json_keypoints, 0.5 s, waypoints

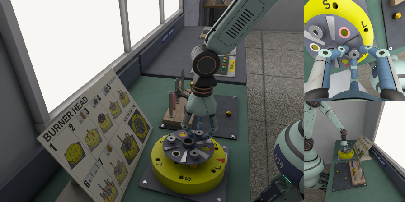R 357 -56 963, 1 -1 -100, -98 -19 0, 31, tips 0 -24 147, 20 11 146, -21 11 147. Base. Camera 542 529 1448, -5 -86 -51, -99 9 -5
{"arm": {"points": [356.4, -55.3, 1083.4, 382.3, -51.2, 963.5, 331.9, -60.9, 963.3], "thumb": [0.0, -24.3, 146.6], "index": [20.4, 10.9, 145.6], "middle": [-20.7, 11.2, 147.0]}, "base": [0.0, 0.0, 0.000]}

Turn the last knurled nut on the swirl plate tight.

{"arm": {"points": [356.7, -55.0, 1095.4, 365.9, -30.1, 975.4, 349.6, -80.7, 975.4], "thumb": [0.0, -25.3, 146.6], "index": [21.0, 11.2, 146.6], "middle": [-22.4, 12.0, 147.0]}}
